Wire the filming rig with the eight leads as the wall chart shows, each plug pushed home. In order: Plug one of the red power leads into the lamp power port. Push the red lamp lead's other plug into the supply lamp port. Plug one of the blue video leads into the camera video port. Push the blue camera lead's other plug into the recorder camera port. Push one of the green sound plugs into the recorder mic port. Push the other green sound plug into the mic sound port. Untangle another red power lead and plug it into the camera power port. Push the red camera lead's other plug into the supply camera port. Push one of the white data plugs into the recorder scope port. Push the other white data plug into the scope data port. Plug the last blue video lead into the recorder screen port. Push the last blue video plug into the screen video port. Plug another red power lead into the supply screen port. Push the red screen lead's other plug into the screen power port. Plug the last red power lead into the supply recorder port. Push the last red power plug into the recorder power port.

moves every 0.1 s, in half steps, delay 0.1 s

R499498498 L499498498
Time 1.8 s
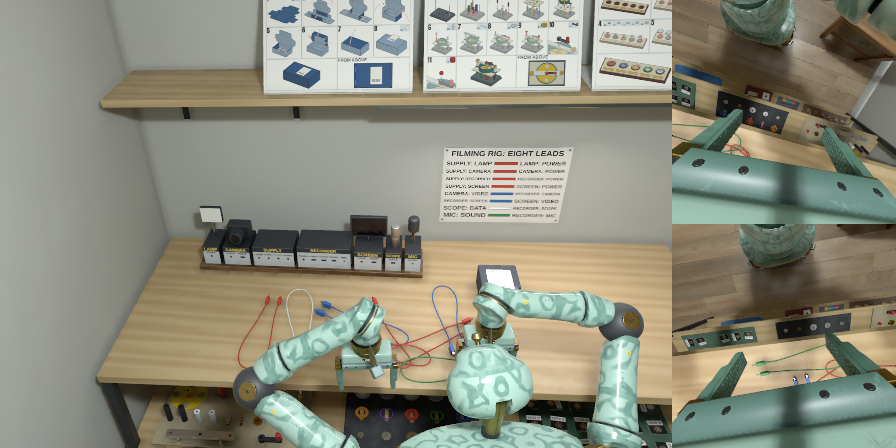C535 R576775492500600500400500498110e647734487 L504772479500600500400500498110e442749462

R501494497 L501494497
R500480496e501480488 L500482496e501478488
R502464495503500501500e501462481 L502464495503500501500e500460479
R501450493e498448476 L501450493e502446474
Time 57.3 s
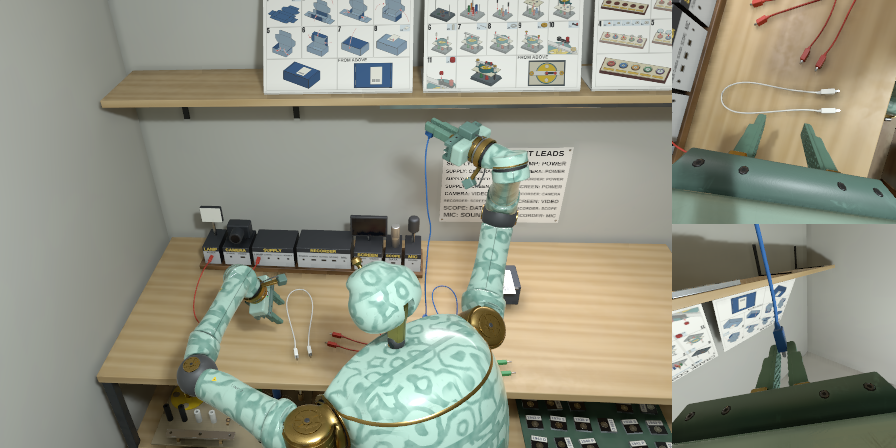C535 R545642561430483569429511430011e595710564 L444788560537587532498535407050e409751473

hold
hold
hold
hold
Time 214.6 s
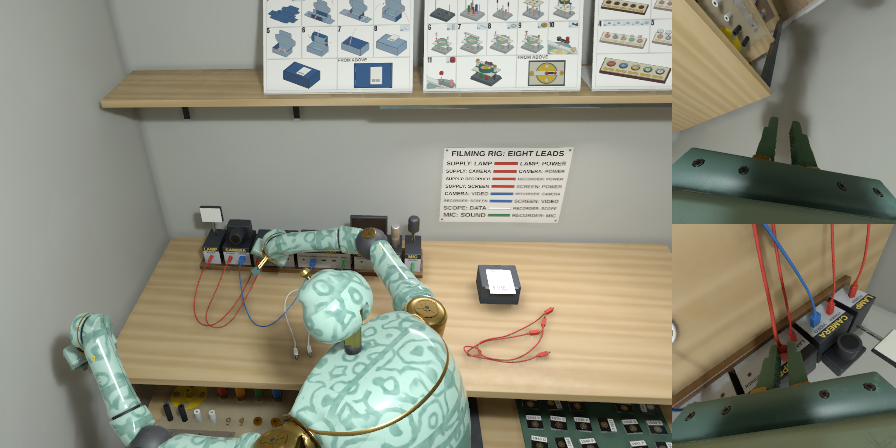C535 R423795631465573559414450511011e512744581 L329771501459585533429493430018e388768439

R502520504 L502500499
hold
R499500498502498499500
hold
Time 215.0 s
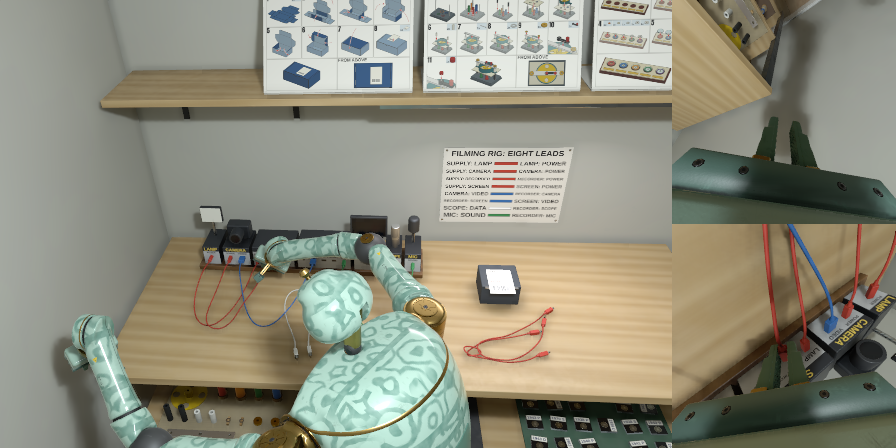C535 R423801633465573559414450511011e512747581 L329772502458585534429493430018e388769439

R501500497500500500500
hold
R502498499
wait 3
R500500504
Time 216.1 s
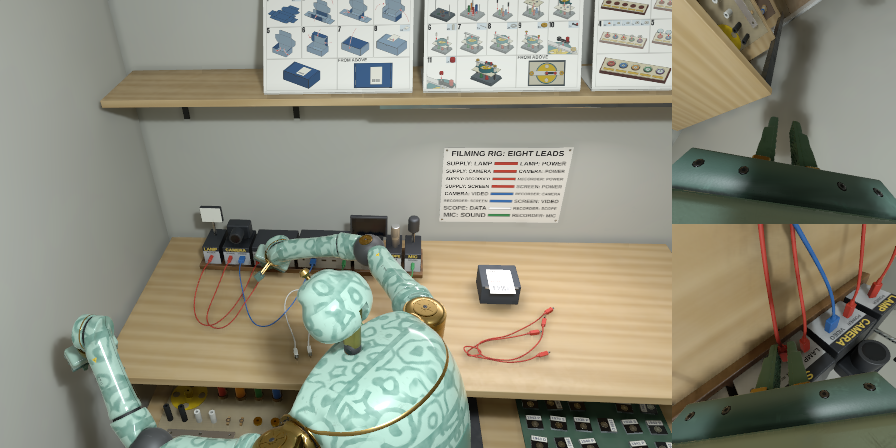C535 R423802636464573559414450510011e511748581 L329772502458585533429493430018e388769439

R502500517
R502498508
hold
hold
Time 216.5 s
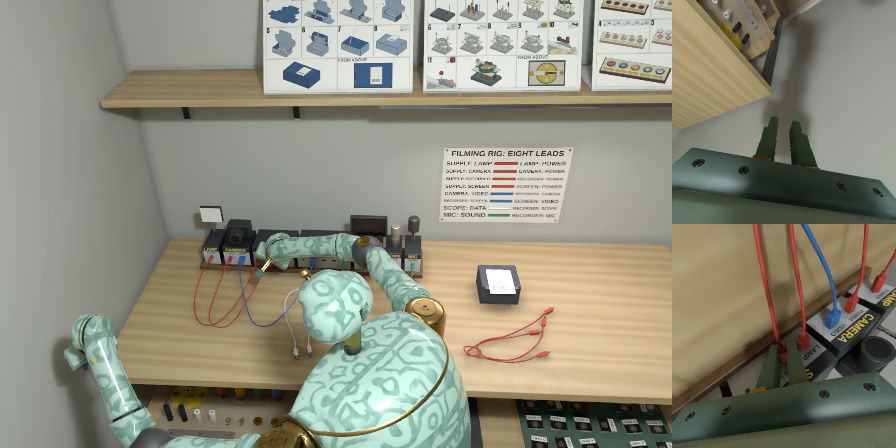C535 R423802638464573559414450510011e510750580 L329772501458585533429493430018e388769439

R503498505
R502498512
R503498519
R505498522503500501500
R504500520 L501500502
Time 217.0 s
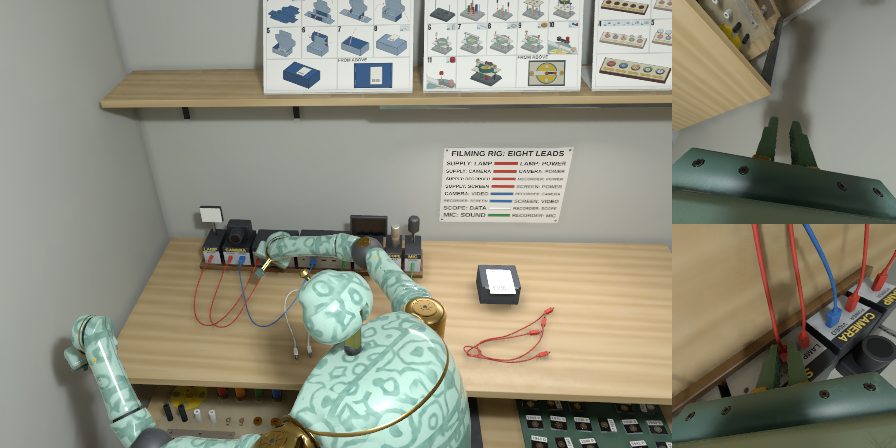C535 R423802639464573558414450510011e509750580 L329772501458585534429493430018e388769439

hold
R502498512
R503498514
hold
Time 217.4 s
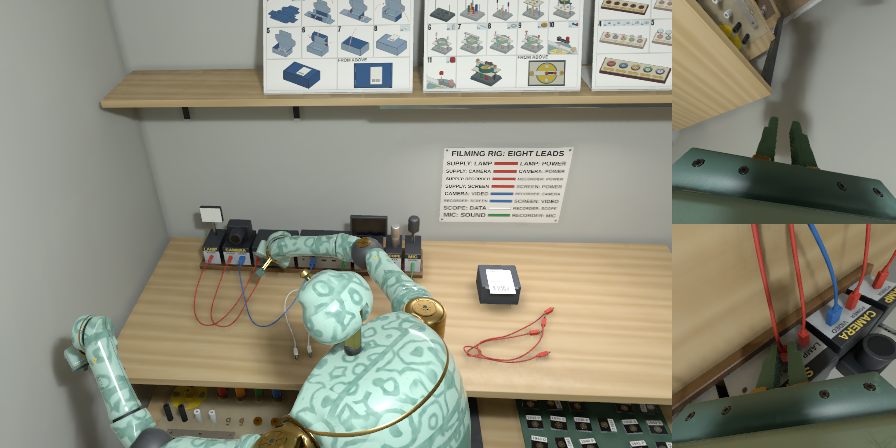C535 R423802640464573558414450509011e509750580 L329772501458585534429493430018e388769439

R504498516
R503498519
hold
hold
R501500502502500499500
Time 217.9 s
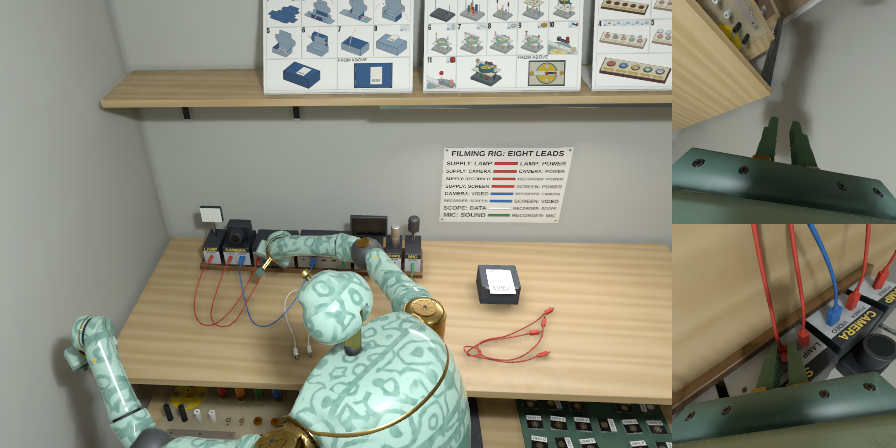C535 R423802640464573558414450510011e509750580 L329772501458585534429493430018e388769439

R501500502503500501500
R501498502503500501500
hold
R502498504
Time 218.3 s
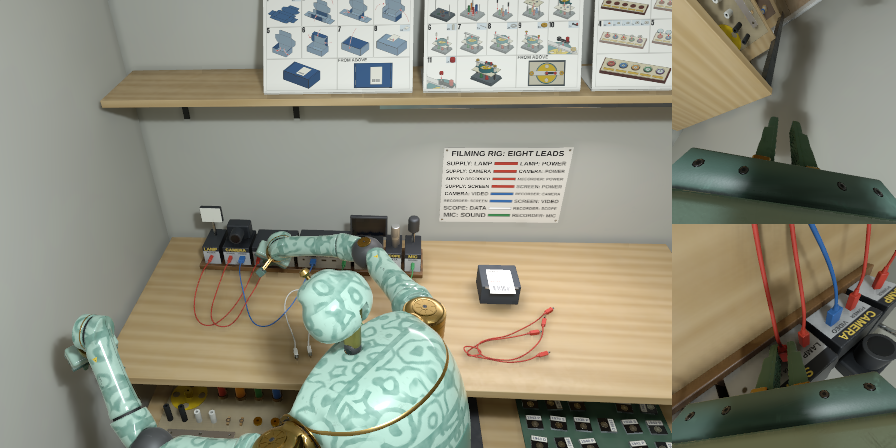C535 R423802640464573558414450509011e509750580 L329772502459585534429493430018e388769439

hold
hold
R501498502
R501498497
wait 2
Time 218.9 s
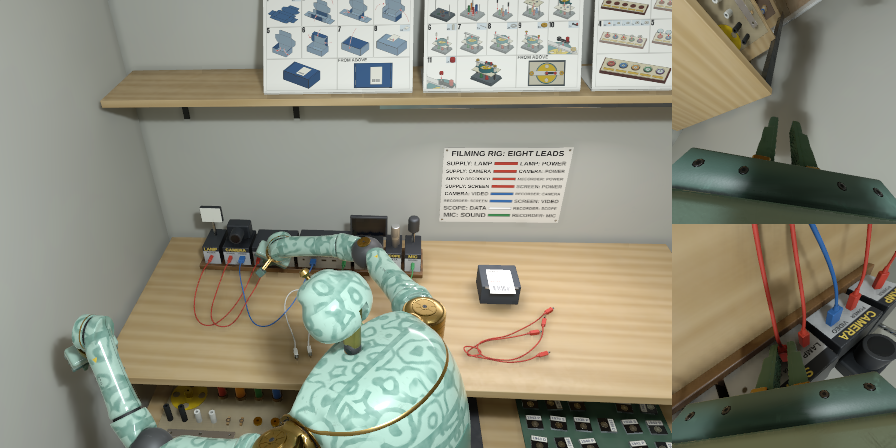C535 R423802640464572559414450509011e509750580 L329772502459585533429493430018e388769439

R502498499
R501498502
hold
hold
hold
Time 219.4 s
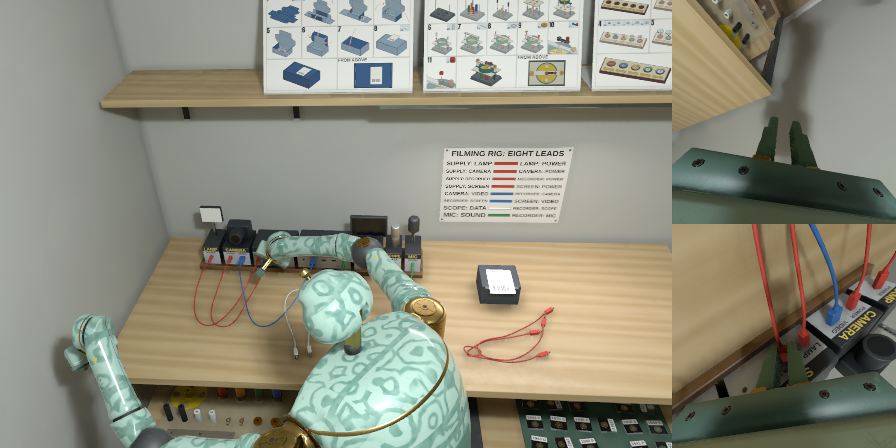C535 R423802640464573559414450509011e509750580 L329772501458585533429493430018e388769439

R501498502500500500510
R501498502500500500507
hold
hold
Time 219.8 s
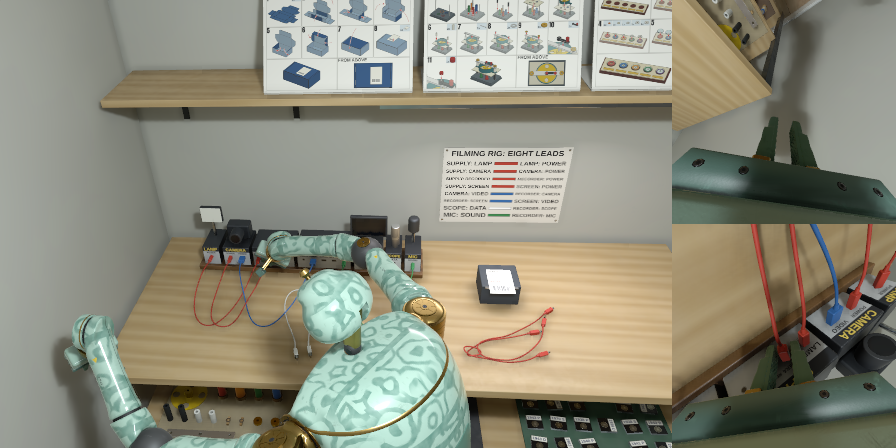C535 R423802641464573559414450509018e509750580 L329772502459585533429493430018e388769439

R505490493 L504500500
R513478482 L508506502
R520462462498494496500 L514514506
R529450435494480489500 L523522508
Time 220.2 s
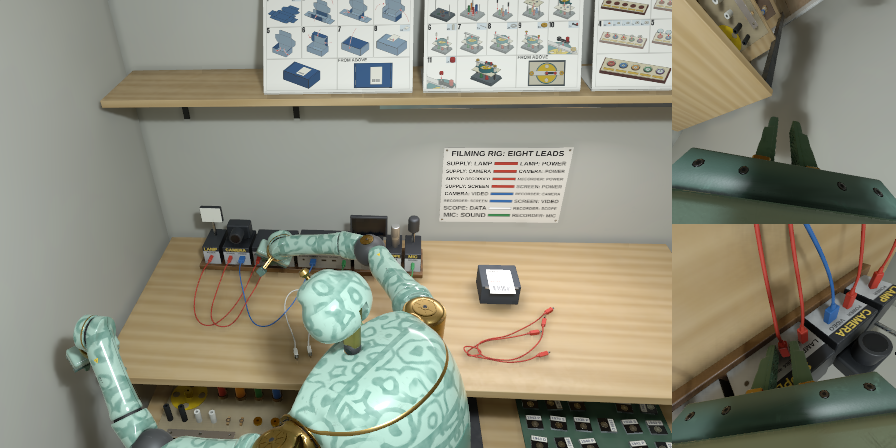C535 R425799638464573558414450509018e511749581 L330773502459585533429493430018e388770439

R527454420491462480500 L524524510
R519474417488448470500 L517518507
R512492421487438464512e510478502 L512512505
R511502424488434461500 L509508504
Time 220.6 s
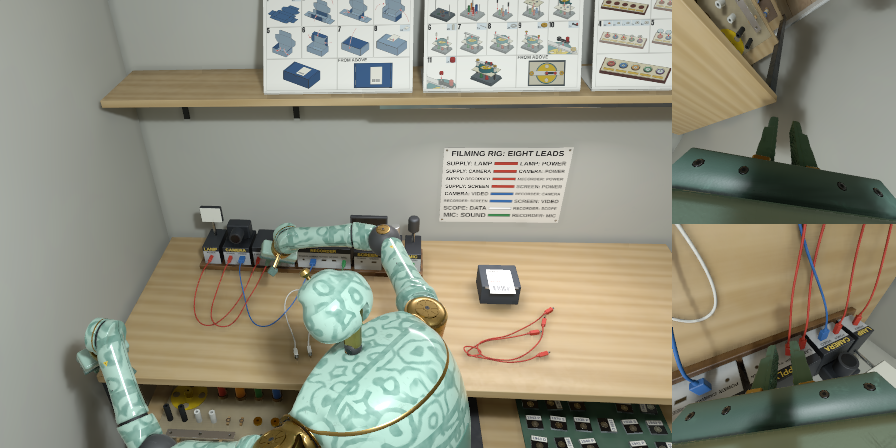C535 R429792622461582543408465484018e522742584 L334778504458584533429493430018e389774438

R514502424491434462500 L511508503
R516504423492432464500 L511508503
R517504423492430468500 L508508502
R522508422493428470500 L509508504
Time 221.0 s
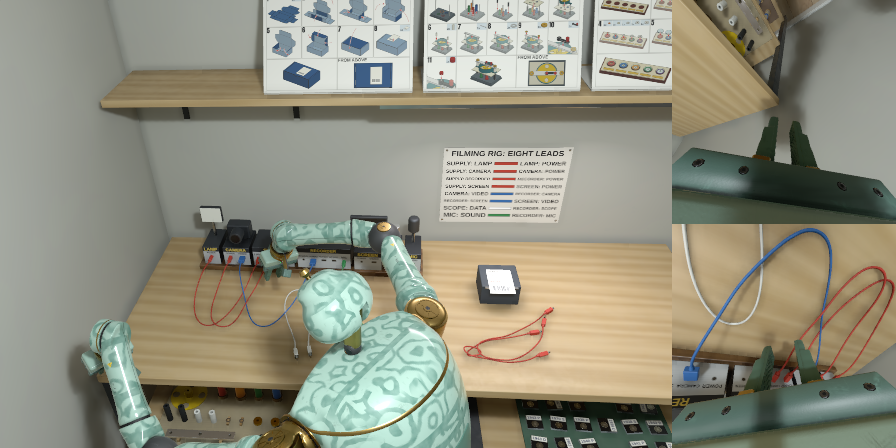C535 R432792606469592522420487442030e522740584 L336780505458585533429493430018e390776438

R526508425492428472500 L511508503
R528506426491428475500 L511508503
R530502429493426479500 L508506502
R532500433496426484500 L505506502
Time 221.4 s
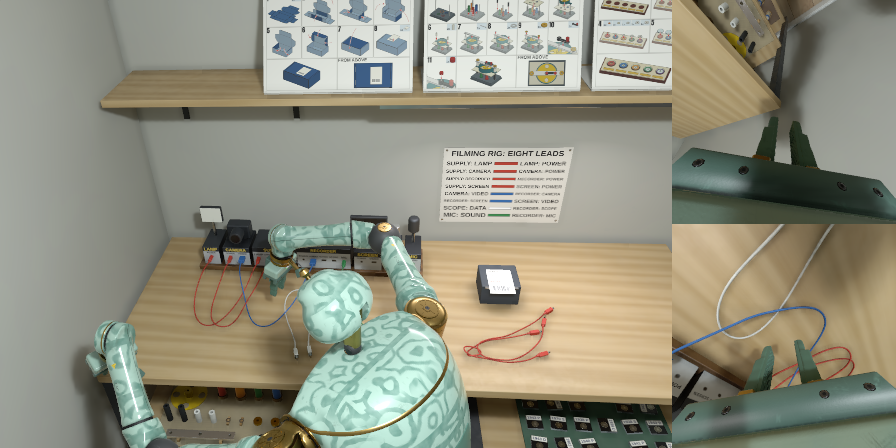C535 R438794591480598505458496409030e522741584 L338782506458585533429493430018e390778438

R533496435499424485500 L505504502
R532494437500424487500 L505504502
R532492437501424488500e504494500 L505504502
R533492439502424490500 L505504502
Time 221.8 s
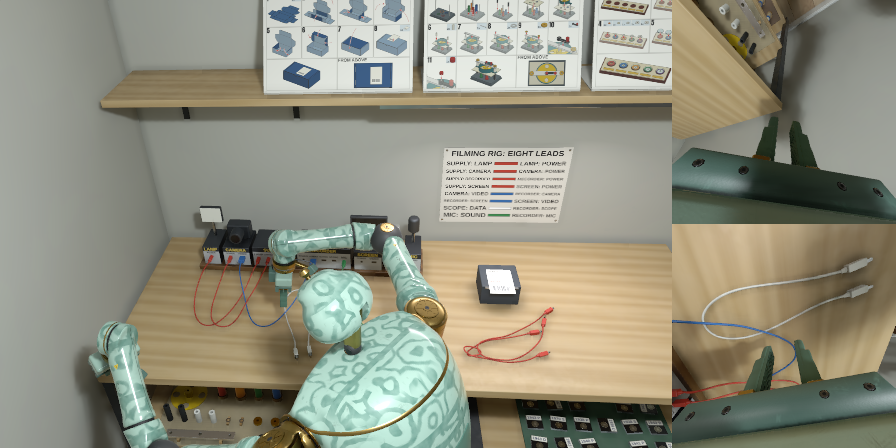C535 R444793578489599497511498401030e523741584 L339783506458585533429493430018e391779438

R532490442502422492500 L505502502
R531490443501424493500 L504502500
R532490442501424493500 L504502500
R533490444503424494500 L504502500
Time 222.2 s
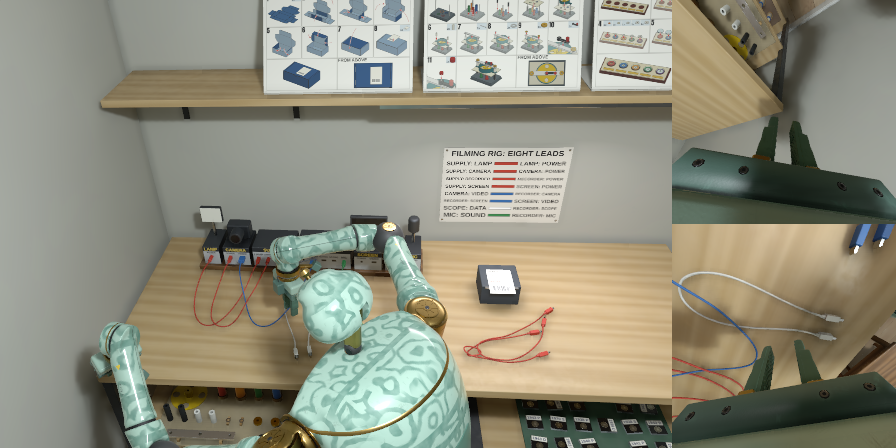C535 R451791566496600496562499421030e524741584 L340784507458585533429493430018e391779437

R532494445504424495500 L505502502
R530498445503424496500 L505504502
R531506447503424496500 L505504502
R531516447505424497500 L505504502
